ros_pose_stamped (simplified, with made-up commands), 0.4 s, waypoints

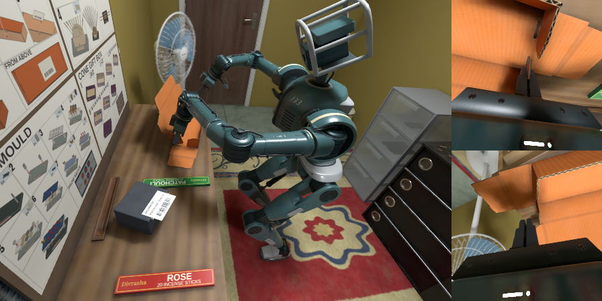R 489 -303 97, 55 -4 -84, 10 100 1, 2. L 569 22 34, 28 -2 -96, 10 100 0, 2. Base. Camera 463 786 634, -11 -76 -64, -99 5 11
right_pose: {position: {x: 0.4892, y: -0.3028, z: 0.0972}, orientation: {x: 0.049, y: 0.957, z: -0.007, w: 0.285}}
right_gripper: {position: 0.0023}
left_pose: {position: {x: 0.5690, y: 0.0219, z: 0.0337}, orientation: {x: 0.048, y: 0.989, z: -0.004, w: 0.139}}
left_gripper: {position: 0.0022}
base: {forward: 0.0000, left: 0.0000, turn_left: 0.000}

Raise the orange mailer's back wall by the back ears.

right_pose: {position: {x: 0.4792, y: -0.3730, z: 0.0702}, orientation: {x: 0.050, y: 0.989, z: -0.002, w: 0.136}}
right_gripper: {position: 0.0003}
left_pose: {position: {x: 0.5620, y: 0.0228, z: 0.0240}, orientation: {x: 0.047, y: 0.960, z: -0.009, w: 0.275}}
left_gripper: {position: 0.0000}
base: {forward: -0.0001, left: 0.0000, turn_left: 0.000}
